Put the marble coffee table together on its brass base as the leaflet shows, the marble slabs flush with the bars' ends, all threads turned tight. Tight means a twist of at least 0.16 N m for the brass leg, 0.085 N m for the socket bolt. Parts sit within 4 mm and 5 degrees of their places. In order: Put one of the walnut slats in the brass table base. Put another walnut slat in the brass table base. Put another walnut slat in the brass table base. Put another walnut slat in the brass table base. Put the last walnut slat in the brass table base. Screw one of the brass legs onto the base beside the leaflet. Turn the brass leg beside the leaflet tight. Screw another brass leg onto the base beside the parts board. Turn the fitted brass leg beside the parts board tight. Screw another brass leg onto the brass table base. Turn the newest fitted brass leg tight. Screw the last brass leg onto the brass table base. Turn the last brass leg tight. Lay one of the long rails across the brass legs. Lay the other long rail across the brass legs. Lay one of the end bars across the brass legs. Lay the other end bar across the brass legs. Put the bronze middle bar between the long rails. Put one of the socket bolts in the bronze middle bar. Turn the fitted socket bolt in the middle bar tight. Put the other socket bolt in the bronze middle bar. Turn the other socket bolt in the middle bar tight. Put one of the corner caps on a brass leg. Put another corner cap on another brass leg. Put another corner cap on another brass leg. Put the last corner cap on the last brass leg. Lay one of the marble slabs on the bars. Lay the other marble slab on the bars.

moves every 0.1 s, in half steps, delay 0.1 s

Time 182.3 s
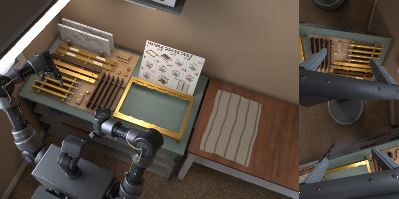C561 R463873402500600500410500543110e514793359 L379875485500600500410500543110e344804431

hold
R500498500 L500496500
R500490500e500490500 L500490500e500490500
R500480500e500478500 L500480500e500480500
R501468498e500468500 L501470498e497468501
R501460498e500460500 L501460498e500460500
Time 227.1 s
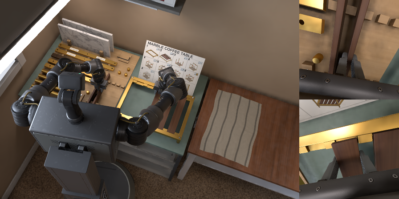C561 R541950509489599506593513467049e554842456 L439956517500600500594500465012e399849488

R503506499
R505504497498500499500
R504504499495500494500
R503508499493500487500
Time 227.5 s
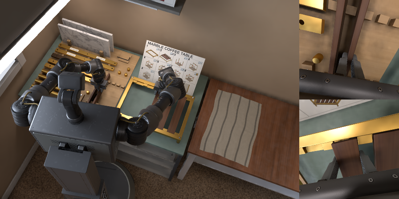C561 R541951509489599505593512467049e553843457 L439956517500600500594500465011e399849488

R502510501493500483500
R500508500494500486500
R500504500497500491500
hold
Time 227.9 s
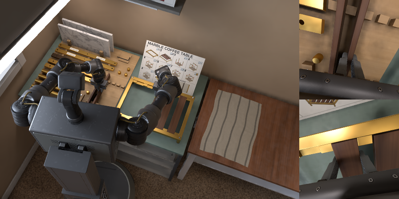C561 R542953509498600501594502466049e547845460 L439956517500600500594500465011e399849488

hold
hold
R500498500500500500513 L500476500
R500494500 L500450500e478456523
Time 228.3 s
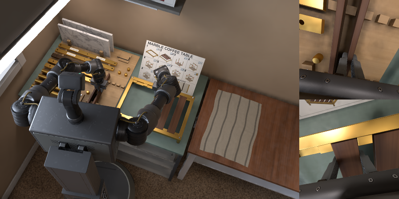C561 R542954509500600500594500466049e546845461 L439955517500600500594500465011e399849488

R500474500 L507420498497500495500
R496450501499500502504 L516412490495500488500
R475430505503500509500 L532426485492500479500
R446422513506500521500 L544450478489500469500
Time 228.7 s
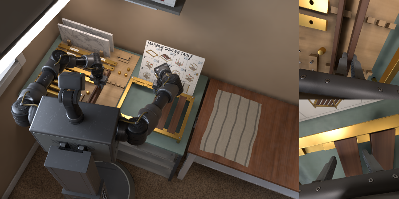C561 R540945510497600501594503466066e551838460 L442939516508600498593492465011e390837494

R418432521510502530500 L549468476485500466500
R399446527513502538500 L552472474486500464500
R389458528515500540500e519498487 L551474476486500464500
R389458528514500542500e514504488 L551474476487500462500
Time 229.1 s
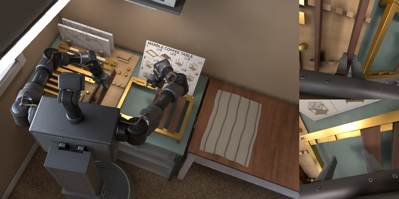C561 R522933514475596510590527467066e557834457 L452933511531594488588467467011e382838495

R386454530514500542500e507512492 L551472476487500462500
R389456528514502542500e505522491 L549472476486500464500
R389454528516502543500 L551470476486500464500
R396456526514502542500 L549472476488500465500
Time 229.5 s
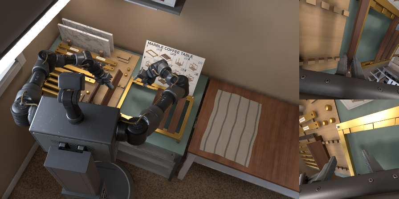C561 R499924520449584519578554470066e558838456 L463927506553582479577443472011e375843494

R411460523512500535500 L541474481489500469500
R431470519510500528500 L529480486491500476500
R461484511 L517490493496500486500
R484496503
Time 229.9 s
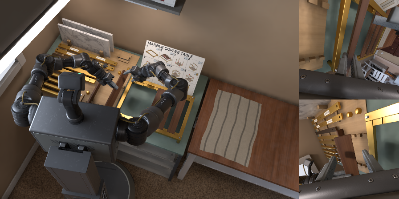C561 R485918524434571524566570474066e557842455 L469924503566571475566429475011e373848492

R497498501501500503500
hold
hold
R491512503501500498500
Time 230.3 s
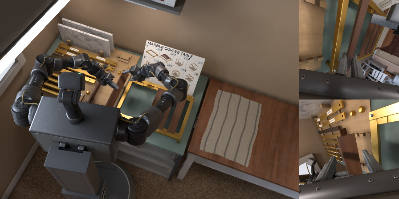C561 R485918524433570525566571475066e556843455 L469923503566571475566429475011e372848492

R479524506
R467536511501500498500
R462540513
R467534511
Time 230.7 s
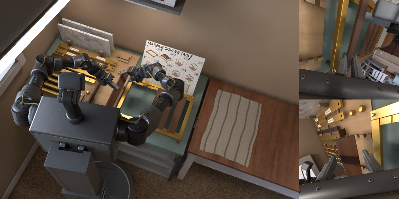C561 R479924527434571525566571475066e550847458 L469924503566571475566429475011e372848492

R477524506
R491510503 L501498498
hold
R500500500
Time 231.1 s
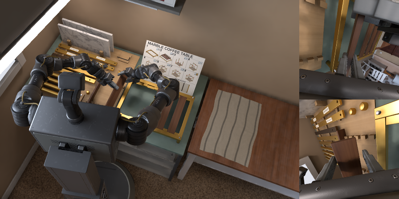C561 R476927527434571525566570475066e547849459 L469923503566571475566429475011e372848492

R498500499501500498460
R498500499500500500460
R498498499500500500460
R500500500500500500460
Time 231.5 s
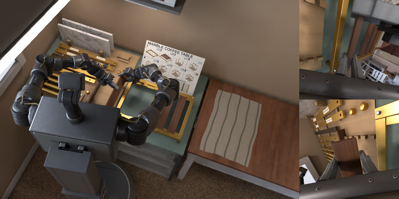C561 R476927527434571525567570475050e547849459 L469923503566571475566429475011e373848492

R502500501500500500490
R500500500500500500490
R500500500500500500490
hold
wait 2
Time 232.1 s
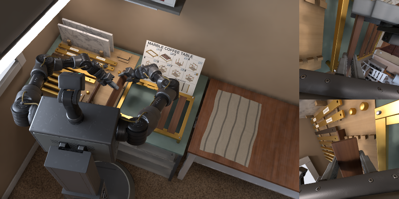C561 R476927528434571525566570475049e547849459 L469923503566571475566429475011e373848492

hold
L500498500500500500519
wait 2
L498500499
R509504497499500497500 L491492501
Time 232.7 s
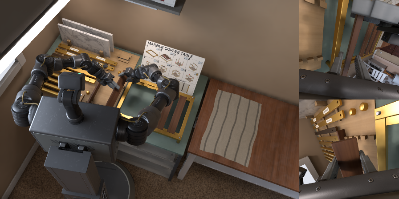C561 R476928528434571525567570475049e547849459 L469923503566571475566429475030e373848492

R526518491 L477476507
R546526487497500491500 L457472518502500507496
R565528480492500479500 L437484527507500519500
R577522482489500469500 L430508531511500531500
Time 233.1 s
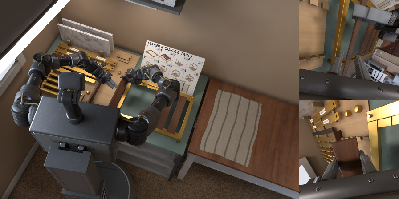C561 R482931526438574524570567474049e549848458 L463920505564573476568432475030e367843494

R581518481487500467500 L432526529513500538500
R581518481487500467500 L437536529514500542500
R581516481487500467500 L439538529516500543500
R581516481487500467500 L439538529516500543500
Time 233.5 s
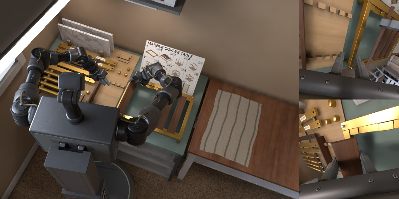C561 R497935522454587518582549470049e550843459 L451924511546587483582451470026e369837495

R581514481488502465500e491470516 L437538529516500543500e547476502
R579516483490502465500e486474517 L435536528514500542500
R581520481487500467500 L434536530514500542500
R565530485489500474500 L447540523512500535500
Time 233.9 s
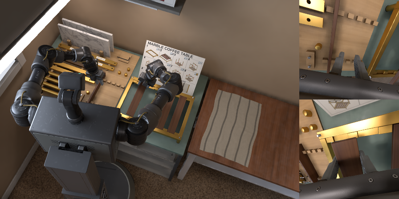C561 R513939519476596512591526467049e549838461 L438931517519598493592480466026e378833496

R538540491495500484500 L466546515509500524500
R514538494 L483540507506500514500
R501520498499500497500
L498504499
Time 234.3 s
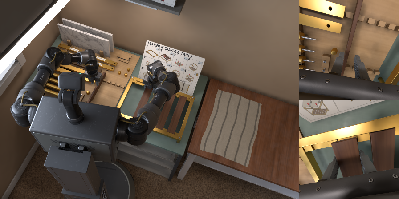C561 R523946516489599507593513466049e545840463 L431940521501600499594499466026e387836495

hold
hold
R501504498 L500518500
R503510499 L500538500
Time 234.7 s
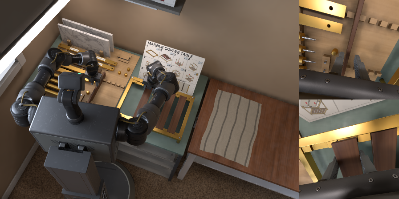C561 R522946516489599507593512466049e544841463 L430941521500600500594500466026e388837494

R501514498502500501500 L500558500500502500500
R499512497 L500562500
L498556499
R497502495 L501538498503500499474
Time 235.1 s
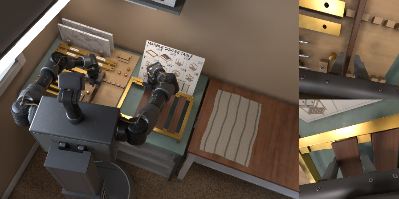C561 R523949516489599508593513466049e544843463 L430950521500600499594500465026e391844492

R497502495497500501500 L500520500
R499506496495500503500
R499508497
R501510498496500501500
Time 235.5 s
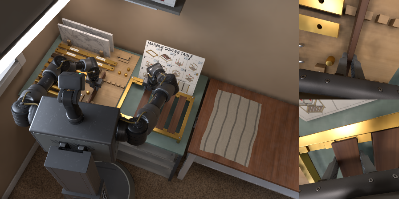C561 R522950516488599507593513466049e544843463 L430956521500600500594500465012e392848490

R501506498
R505504497498500499500
R505504497495500494500
R504508499493500487500 L500500500
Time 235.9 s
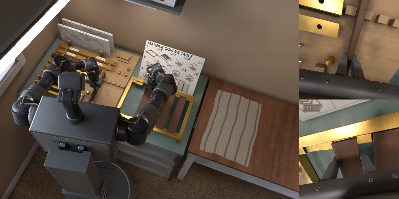C561 R523951516488599505593513466049e542845463 L430956521500600500594500465011e392848490

R504510499493500483500
R503508499494500486500
R501504498497500491500
R501502498
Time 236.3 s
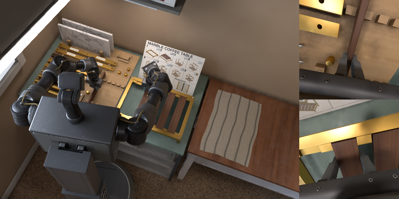C561 R523953516498600501594502466049e534846466 L430956521500600500594500465011e392848490

hold
hold
R500500500500500500513 L500476500
R500496500 L503450499
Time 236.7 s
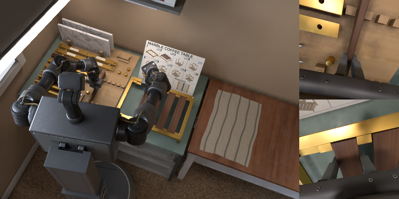C561 R523953515499600500594501466049e533846467 L430956521500600500594500465011e392847491

R500476500 L509420497497500495500
R497452501501500503517 L520412489495500490500
R482428503503500509500 L539426483492500479500
R462420507506500521500 L556452473489500469500
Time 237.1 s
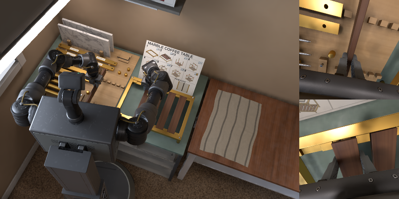C561 R523947516498600501594502466049e539840466 L433940520505600499594495465011e384836495

R444428512510500530500 L564468468486500464500
R433448515512500537500 L566474470486500464500
R426458517513500540500 L565474472486500464500
R423458518514500542500 L568474471486500464500
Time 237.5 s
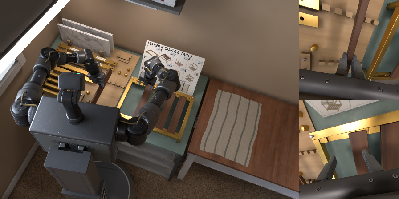C561 R513935518481598507592520466066e547835463 L444934514525596491590473466011e379837495

R424456516516500543500 L566472470486500464500e475518494
R426454515514502542500 L564472468486500464500e479522493
R426454515514502542500 L563470471488500463500e481526494
R428458515515500540500 L561472473488500465500
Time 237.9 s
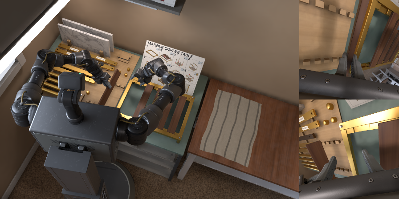C561 R498926521454587517582549469066e554838459 L458929508548586482580449470011e375841494

R440464513513500533500 L553476477489500469500
R455470511509500526500 L539482483491500476500
R475484505505500516500 L522488490
R491494501
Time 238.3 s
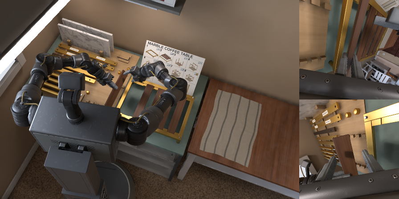C561 R485918524435572524567570474066e556843455 L469924503566571475567430475011e373847492

hold
hold
R500500500
R504504487497500495500
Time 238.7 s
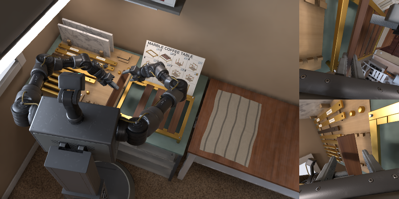C561 R485918524434571525566571475066e556843455 L470923503566571475566429475011e373847492

R511512464496500486500
R522520436493500477500e524478491
R532528411487500467500
R537530401485498462500
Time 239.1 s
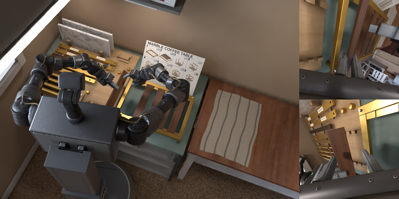C561 R488921516442579522574562472066e559841453 L469923503566571475566430475011e373847492

R538532392485498460500
R538532392486498458500
R538532392484498457500
R539530393484500457500e486484517
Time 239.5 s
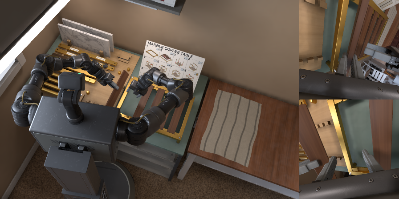C561 R496928491470595511589532468066e563836452 L470923503566571475566430475011e373847492

R539530393484500457500
R535526400485498462500
R529520419487498469500
R520514448492500479500
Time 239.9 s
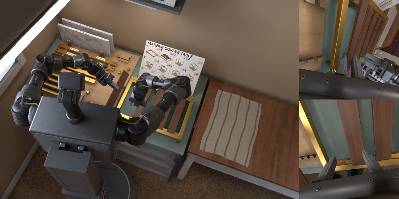C561 R503933474493600503594508466066e560835454 L469923503566571475566430475011e373847492

R510508474
hold
hold
R500500500498500499500
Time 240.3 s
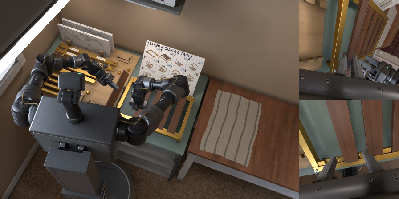C561 R505935469499600500594501466066e557836456 L470923503566571475566430475011e373847492

hold
hold
R498514499
R497532501
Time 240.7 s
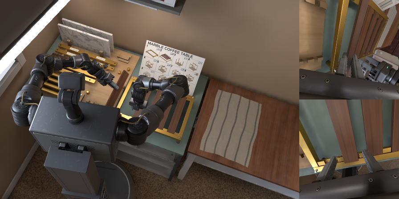C561 R505935469500600500594500466066e557836456 L469923503566571475566430475011e373847492

R497546501
R497550501
R498544499501500498500
R498532499
